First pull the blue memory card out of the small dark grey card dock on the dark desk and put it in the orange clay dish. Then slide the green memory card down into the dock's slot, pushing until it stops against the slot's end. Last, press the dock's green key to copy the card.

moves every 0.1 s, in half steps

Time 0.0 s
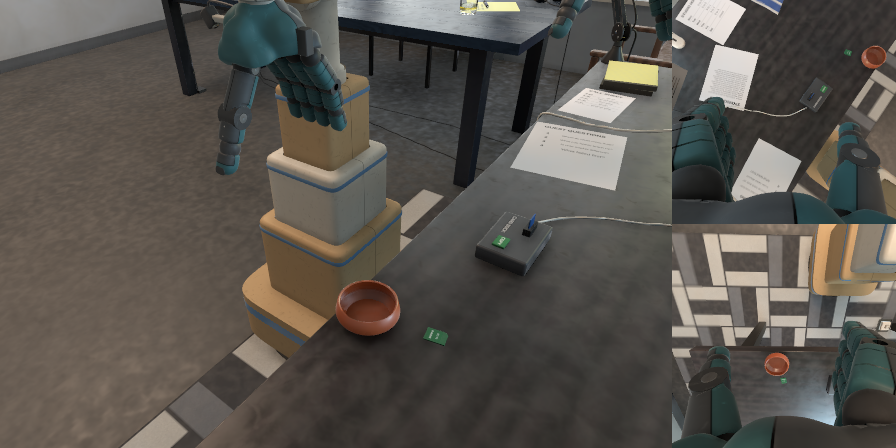C536 R476571409500600502562498579156t500404681i543593684m514593684r486593684l457593684e403503431 L611547447498589454400500503156t500597680i543407683m514407683r486407683l457407683e578533535

R512508494 L506504500
R518508486494502498500t500506500i500494500m500494500r500494500l500494500 L506504498
R532508490492506496500t500511500i500489500m500489500r500489500l500489500 L512504496
R546508496490510494500t500511500i500489500m500489500r500489500l500489500 L518504500502498500500
R554508498488512490500t500510499i500489500m500489500r500489500l500489500 L524504506502496498500
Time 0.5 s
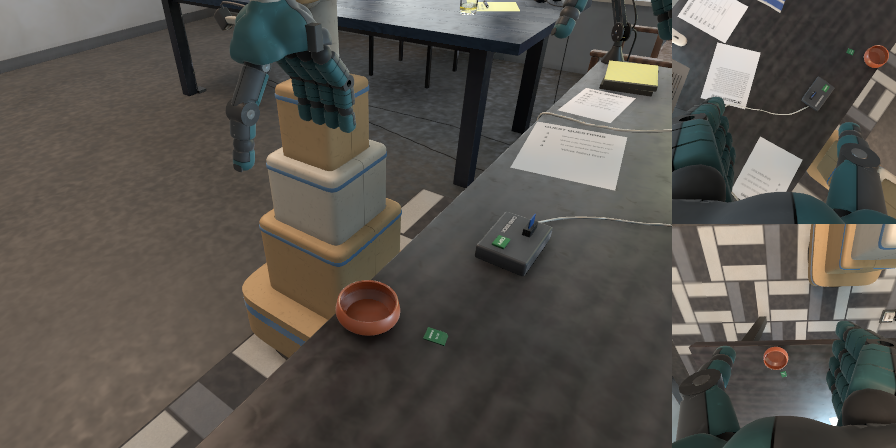C536 R482571408504600496566500575142t500414681i543582684m514582684r486582684l457582684e405508432 L613547448499589455400500502156t500597680i543407683m514407683r486407683l457407683e580533535

R560506500486516486500t500509499i500489500m500489500r500489500l500489500 L528502512
R568506504482518482500t500510499i500489499m500489499r500489499l500489499 L532502516502496496500
R572508506480520480500t500510499i500490499m500490499r500490499l500490499 L538502520502496496500
R572510506482522478500t500510500i500489500m500489500r500489500l500489500 L540504522502496496500
R574508504482524478500t500511500i500488500m500488500r500488500l500488500 L542502524502494496500
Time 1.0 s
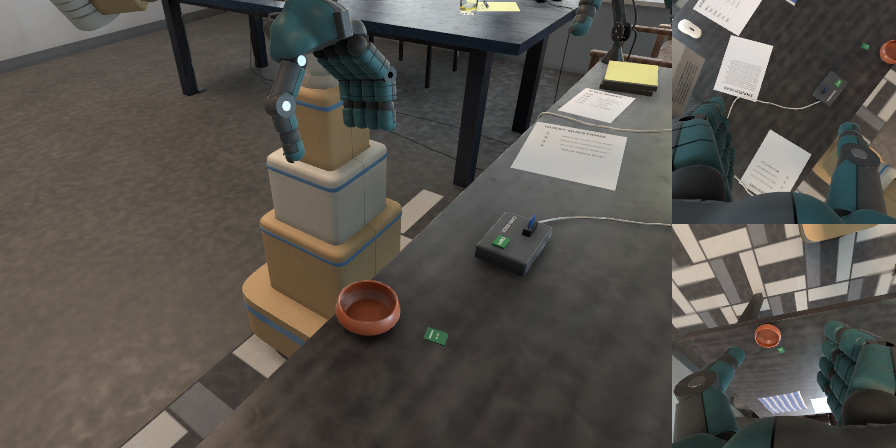C536 R499572411519596480579497562111t500428681i543565684m514565684r486565684l457565684e411526437 L622547454504590456400504498156t500597680i543407683m514407683r486407683l457407683e583533539

R576506504484524478500t500511500i500488500m500488500r500488500l500488500 L544502524504494496500
R578506506486524476500t500511500i500488500m500488500r500488500l500488500 L546500524504494494500
R578508506486526476500t500511500i500488500m500488500r500488500l500488500 L546500524504494494500
R578508508490526478500t500511500i500488500m500488500r500488500l500488500 L544500526502494496500
R582506508494528478500t500511500i500488500m500488500r500488500l500488500 L542500524502494496500
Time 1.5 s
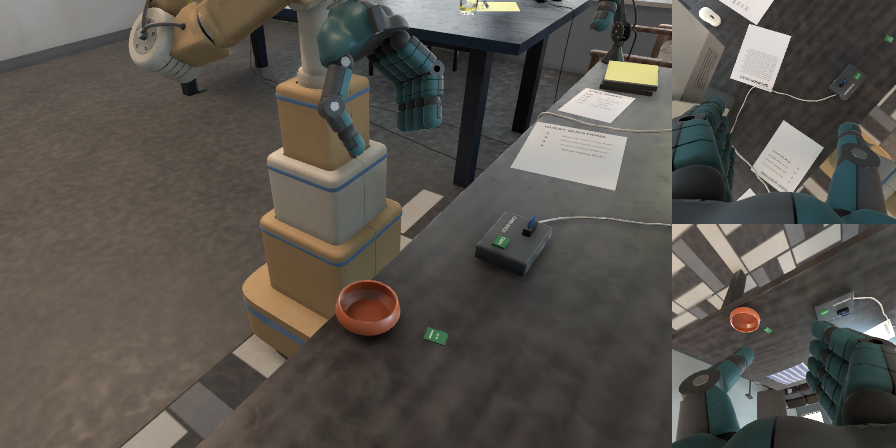C536 R518572413532588465588486545082t500441681i543548684m514548684r486548684l457548684e431555454 L632546461510591459401508493156t500597680i543407683m514407683r486407683l457407683e589532543

R584508508496528478500t500511500i500488500m500488500r500488500l500488500 L540500522504494496500
R586508508500530478500t500511500i500488500m500488500r500488500l500488500 L536498520504494496500
R588508506504530480500t500512500i500495500m500495500r500495500l500495500 L532498518502496496500
R588508506508530484500t500512500i500495500m500495500r500495500l500495500 L528500516502496496500
R588510506514530486500t500512500i500496500m500496500r500496500l500496500 L522502510
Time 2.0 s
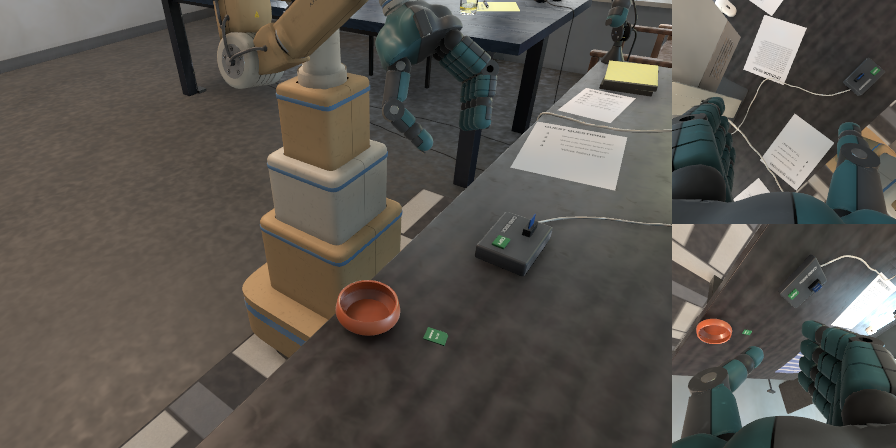C536 R543574415537583458593466515051t500457681i543534684m514534684r486534684l457534684e461568474 L641545468516591462402512488156t500597680i543407683m514407683r486407683l457407683e592531546

R586510508516528488500t500502500i500498500m500498500r500498500l500498500 L516502506
R582508506518528490500t500508498i500494499m500494499r500494499l500494499 L510502502
R578508506520528492500t500505500i500499500m500499500r500499500l500499500
R574508504522526494500t500506499i500498500m500498500r500498500l500498500
R570508504524526496500t500511497i500496499m500496499r500496499l500496499
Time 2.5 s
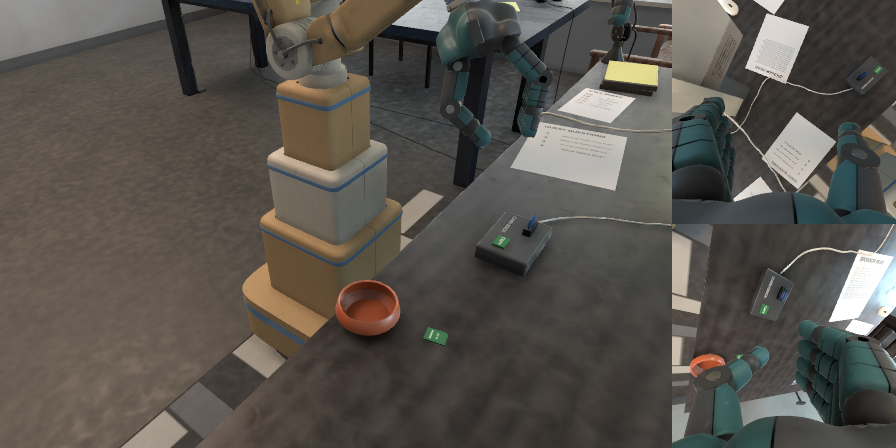C536 R564575417532588465590460482040t500465680i543530683m514530683r486530683l457530683e484564475 L642545469516591462402513488156t500597680i543407683m514407683r486407683l457407683e593531547

R566508504524526498500t500501500i500501500m500501500r500501500l500501500
R564508504524526498500
R556506502524524498500 L504502496500498500500
R548506500522524500500t500498501
R538508500518520500500
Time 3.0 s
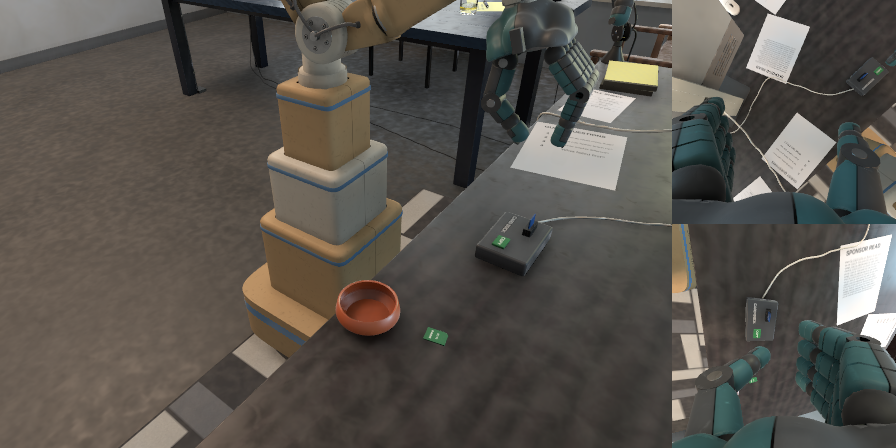C536 R577576419525594477582466454039t500466680i543531683m514531683r486531683l457531683e499555467 L642545469517591462402513487156t500597680i543407683m514407683r486407683l457407683e593531547

R530508498514518500500
R518506498512514498500
R512506498508510498500 L504504496
R506506498504506500500
hold
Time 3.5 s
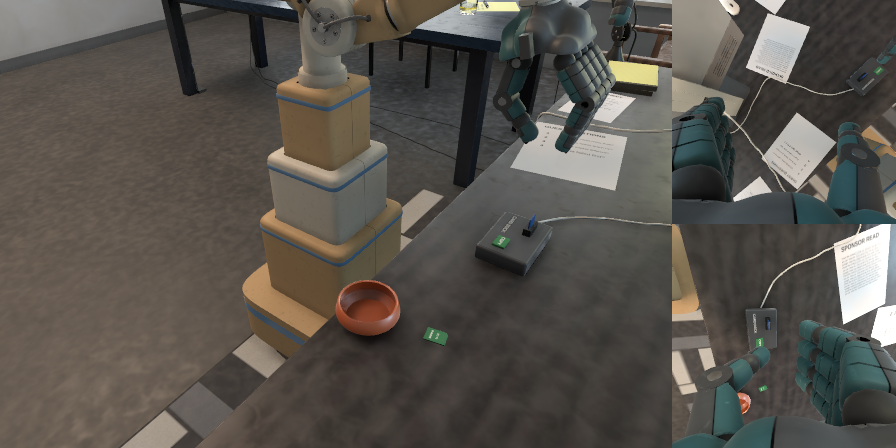C536 R581577419523596483576471441040t500465680i543531683m514531683r486531683l457531683e503551463 L642545469517591462402513487156t500597680i543407683m514407683r486407683l457407683e593531547

hold
hold
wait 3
R504508498 L504508496
R504522498e490528508 L504520496e496526506
R504538498e490546508 L504536496e496544506
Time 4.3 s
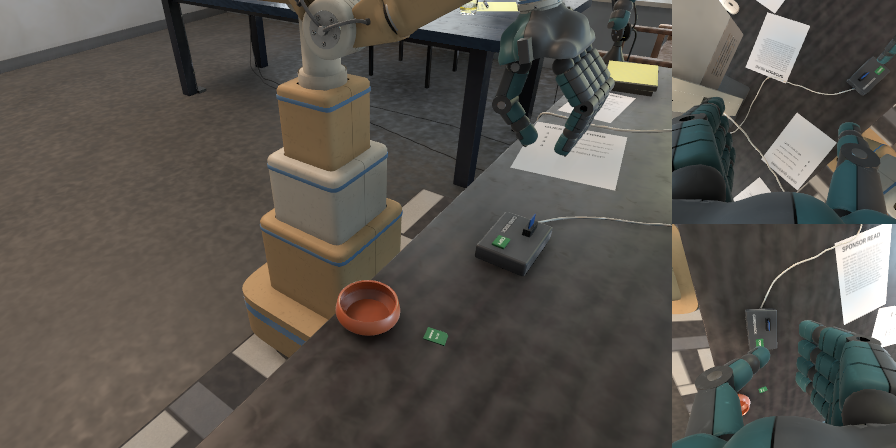C536 R581579419523596483576471441040t500465680i543531683m514531683r486531683l457531683e503552463 L642546469517591462402513487156t500597680i543407683m514407683r486407683l457407683e593532547

R504552498e488556510 L504550496e496556508
R504556496e488556512 L504556496e492558508
R504552498e488554510 L504552498e494556508
R504546498e490552510 L504546498e496552508
R504540498e490550508 L504540496e496550506
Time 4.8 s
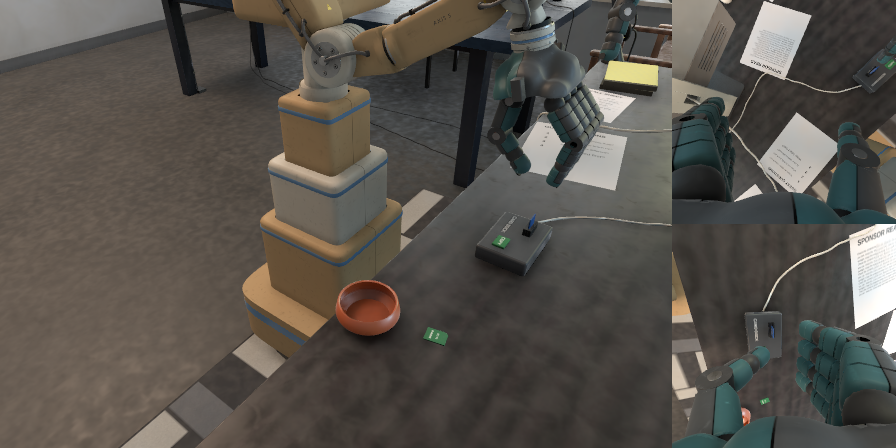C536 R581593419523596483576471441040t500465680i543531683m514531683r486531683l457531683e502564464 L642561469517591462402513487156t500597680i543407683m514407683r486407683l457407683e592545547

R504538498e492550508 L504538496e498548504
R504528498e494546504 L502528496e502542504
R504514498
hold
hold
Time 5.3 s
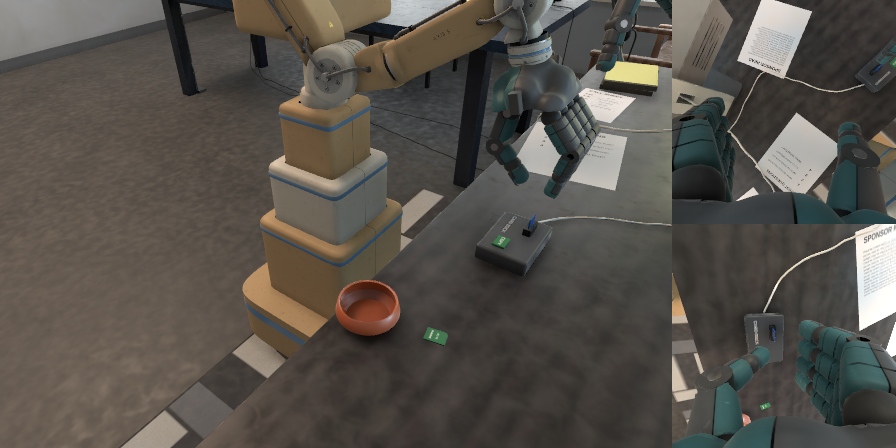C536 R581597419523596483576471441040t500465680i543531683m514531683r486531683l457531683e503571463 L642564469517591462402513487156t500597680i543407683m514407683r486407683l457407683e593551547

hold
hold
hold
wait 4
R506506496
R508508496
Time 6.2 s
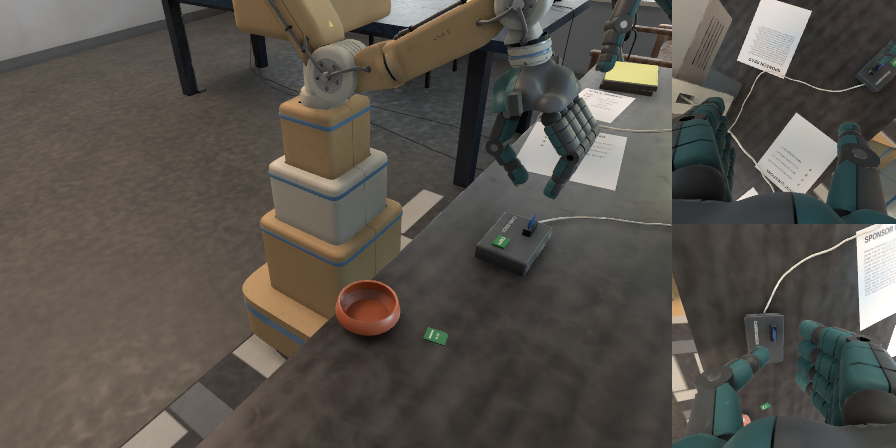C536 R581598419523596483576471441040t500465680i543531683m514531683r486531683l457531683e503571463 L642565469517591462402513487156t500597680i543407683m514407683r486407683l457407683e593551547

hold
hold
L504504498
hold
R504510498502500500500t500506500i500495500m500495500r500495500l500495500
R504520496504500502500t500511500i500489500m500489500r500489500l500489500
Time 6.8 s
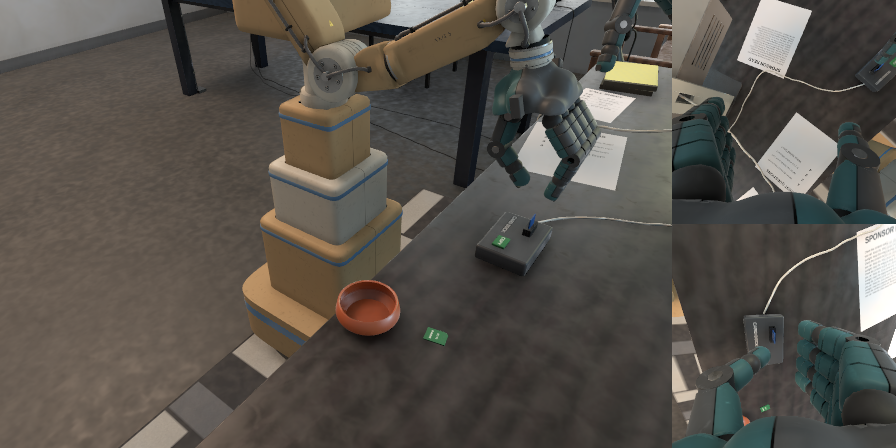C536 R582599419523596484576472441035t500467680i543529683m514529683r486529683l457529683e503571463 L642565469517591462402513487156t500597680i543407683m514407683r486407683l457407683e593551547

R506532492506500508500t500505499i500499500m500499500r500499500l500499500
R508542492508500512500t500501500i500499500m500499500r500499500l500499500
R510550492508502512500t500504500i500496500m500496500r500496500l500496500
R508556492508502510500t500506498i500497499m500497499r500497499l500497499
R506556494504500506500t500513496i500495499m500495499r500495499l500495499
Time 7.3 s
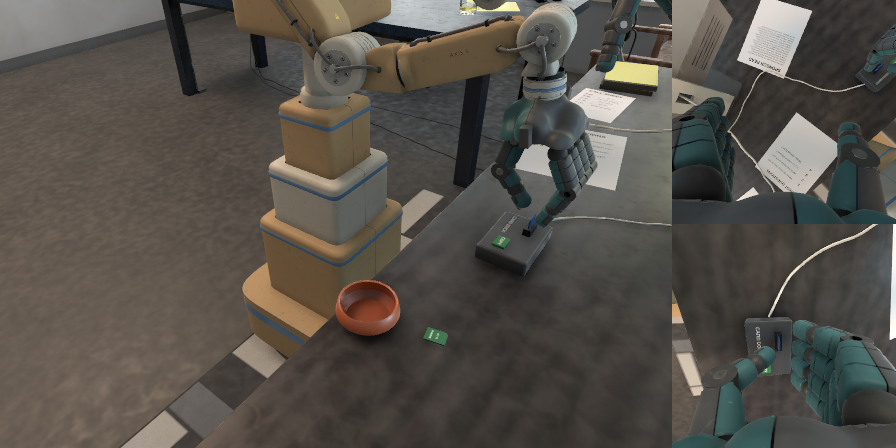C536 R583610418513599490577483439024t500473680i543523683m514523683r486523683l457523683e506567460 L642565469517591462402513487156t500597680i543407683m514407683r486407683l457407683e593552547

R504550496502500502500t500503500i500497500m500497500r500497500l500497500
R504540498500500500500t500503500i500499500m500499500r500499500l500499500
R504528498t500497502i500500501m500500501r500500501l500500501
R504518498t500502500i500499500m500499500r500499500l500499500
Rt500508498i500496499m500496499r500496499l500496499
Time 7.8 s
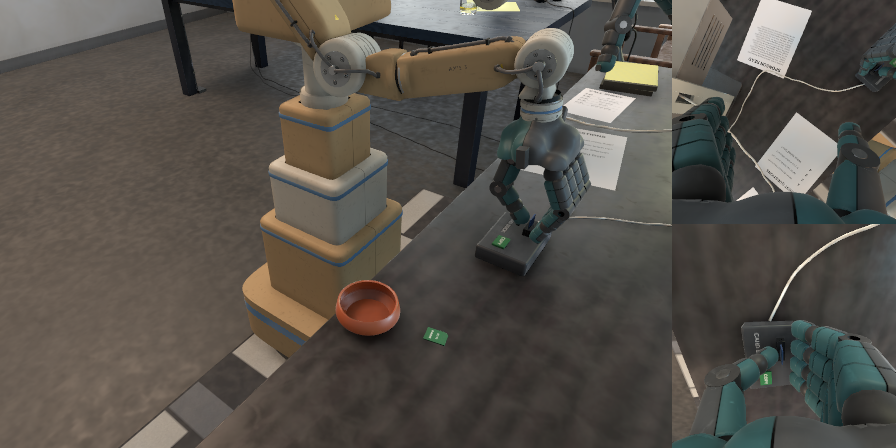C536 R583618417512599491577485439016t500478679i543520683m514520683r486520683l457520683e506568461 L642565469517591462402513487156t500597680i543407683m514407683r486407683l457407683e593552547

Rt500500501i500499500m500499500r500499500l500499500
R506506498t500497502i500501501m500501501r500501501l500501501
Rt500495502
hold
R504504498t500498500
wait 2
